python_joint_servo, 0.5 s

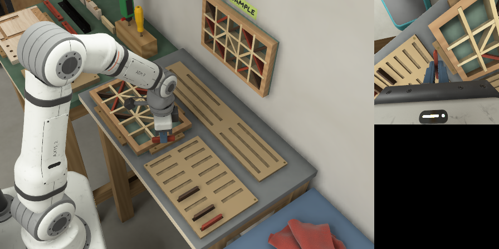R joints -29 14 126 0 41 43, 410 196 60, 0 -1 -100, 23 97 -1, 7. Torso joints 480. Camera 195 -602 1049, 23 62 -75, 94 -34 0
arm.servo_j([-0.514, 0.241, 2.191, -0.009, 0.712, 0.750])
arm.gripper.move(0.007)
torso.move(0.480)

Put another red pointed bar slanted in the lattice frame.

arm.servo_j([-0.794, 0.285, 2.162, 0.004, 0.692, 1.245])
arm.gripper.move(0.000)
